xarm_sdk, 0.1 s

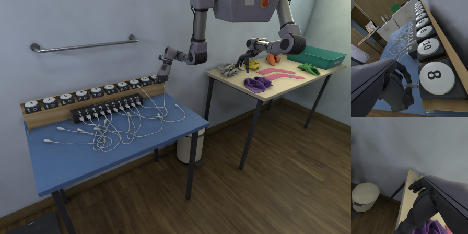R 190 -250 205, 0 0 -100, 100 0 0, 96, tips 15 -12 123, 26 105 124, 5 106 125, -16 106 122, -40 102 103. L 338 312 100, 5 -7 -100, 63 -77 9, 0, tips 14 -37 107, 22 -56 109, 5 -45 63, -12 -43 55, -28 -40 51. Base. Camera -964 769 695, 77 -34 -54, -38 -92 4
right.set_servo_cartesian([190.1, -250.0, 204.8, 180.0, 0.0, 90.0])
right.set_gripper_position(850)
right.move_thumb(15.0, -12.1, 123.1)
right.move_index(25.9, 105.4, 124.4)
right.move_middle(5.0, 106.3, 125.3)
right.move_ring(-16.1, 106.2, 121.7)
right.move_little(-39.7, 102.0, 103.2)
left.set_servo_cartesian([338.1, 312.4, 99.6, 175.0, 0.3, 39.4])
left.set_gripper_position(0)
left.move_thumb(13.9, -37.1, 107.1)
left.move_index(21.6, -55.5, 108.8)
left.move_middle(5.0, -44.8, 62.7)
left.move_ring(-11.8, -43.5, 55.5)
left.move_little(-27.7, -39.8, 51.0)
base.move(0.0, 0.0, 0.0)

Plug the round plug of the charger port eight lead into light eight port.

right.set_servo_cartesian([190.1, -250.2, 204.8, 180.0, 0.0, 90.0])
left.set_servo_cartesian([344.9, 313.2, 99.5, 175.1, 0.3, 39.6])
left.move_thumb(19.8, -54.1, 98.9)
left.move_index(20.6, -37.5, 95.7)
left.move_middle(5.0, -44.9, 62.7)
left.move_ring(-11.6, -43.5, 55.5)
left.move_little(-27.5, -39.8, 50.9)
